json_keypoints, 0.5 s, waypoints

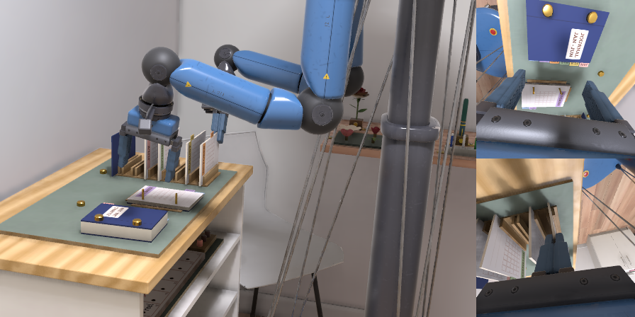R 350 -153 964, 0 50 -86, -100 8 5, 4. L 418 245 992, 17 -16 -97, 98 -8 19, 94. Base. Camera 11 1573 1412, 16 -95 -27, -98 -17 4
{"right": {"points": [350.6, -213.9, 1067.7, 361.9, -154.4, 963.5, 338.1, -152.5, 964.7]}, "left": {"points": [397.5, 264.5, 1108.6, 474.0, 240.6, 1002.7, 362.5, 250.1, 981.3]}, "base": [0.0, 0.0, 0.000]}

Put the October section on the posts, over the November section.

{"right": {"points": [339.8, -206.3, 1111.5, 348.7, -136.6, 1013.7, 329.2, -132.9, 1016.6]}, "base": [0.0, 0.1, 0.000]}
